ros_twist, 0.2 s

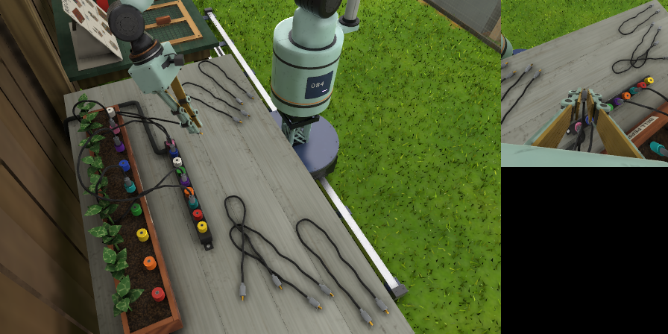R 369 -612 151, 28 30 -91, 79 -62 4, 13. Camera 1154 -759 930, -57 24 -79, 40 92 0

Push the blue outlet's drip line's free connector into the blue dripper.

twist: {linear: {x: 0.038, y: -0.134, z: 0.134}, angular: {x: -0.81, y: 0.68, z: 0.27}}
gripper: {position: 0.000}
